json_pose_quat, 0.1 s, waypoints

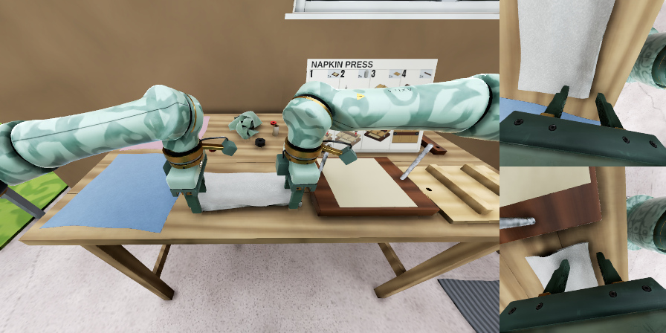R 506 -119 37, -1 0 -100, -100 3 1, 51. L 505 106 37, -1 0 -100, -100 3 1, 51. Base. Head -3 41. Camera 247 -4 360, 75 -4 -66, -5 -100 0
{"right": {"position": [0.506, -0.119, 0.037], "rotation": [0.003, 0.695, -0.719, -0.001], "gripper": 0.051}, "left": {"position": [0.505, 0.106, 0.037], "rotation": [0.002, 0.698, -0.716, -0.003], "gripper": 0.051}, "base": [0.000, 0.000, 0.000], "head": [-0.050, 0.721]}

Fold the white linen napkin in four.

{"right": {"position": [0.506, -0.119, 0.035], "rotation": [0.002, 0.696, -0.718, 0.000], "gripper": 0.050}, "left": {"position": [0.505, 0.105, 0.035], "rotation": [0.000, 0.699, -0.715, 0.003], "gripper": 0.050}, "head": [-0.045, 0.720]}
